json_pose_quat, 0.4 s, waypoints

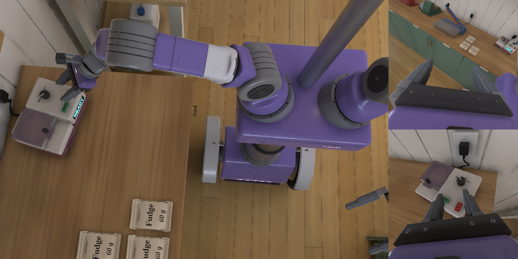R 33 -722 139, 32 -70 -64, -91 -42 0, 46. L 380 86 341, 41 -77 -49, -88 -48 2, 94. Camera 419 -299 1201, -27 -1 -96, -8 100 1
{"right": {"position": [0.033, -0.722, 0.139], "rotation": [0.228, 0.761, -0.489, 0.359], "gripper": 0.046}, "left": {"position": [0.380, 0.086, 0.341], "rotation": [0.268, 0.744, -0.436, 0.429], "gripper": 0.094}}

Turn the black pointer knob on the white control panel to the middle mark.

{"right": {"position": [0.034, -0.721, 0.139], "rotation": [0.228, 0.763, -0.486, 0.360], "gripper": 0.054}}
